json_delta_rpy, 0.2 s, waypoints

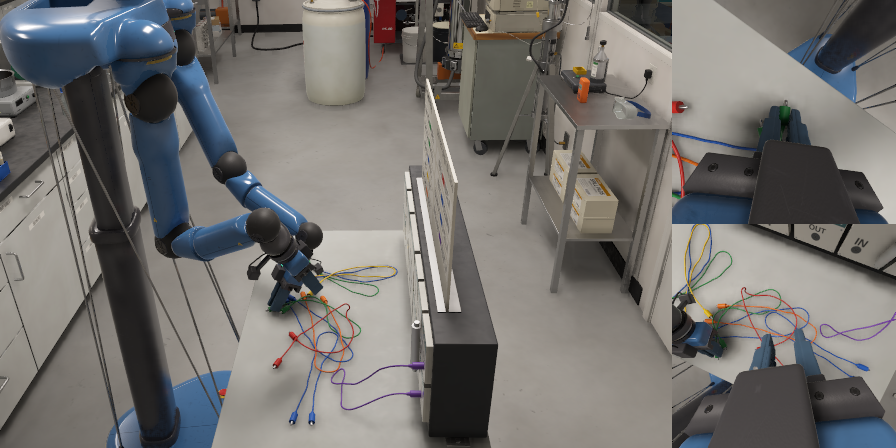R 407 -353 220, 45 21 -87, 42 -91 0, 28. L 306 -148 19, -48 -16 -86, -30 95 -1, 14. Base. Camera 366 -1627 1094, 7 87 -49, 100 -9 -3

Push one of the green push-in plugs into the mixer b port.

{"right": {"position": {"x": 0.1, "y": -0.2, "z": -0.2}}, "left": {"position": {"x": 3.2, "y": -0.3, "z": 19.1}, "rotation": {"roll": 0.3, "pitch": -0.1, "yaw": 0.8}, "grip": 0.00}, "base": {"forward": -0.1, "left": 0.0, "turn_left": 0.0}}
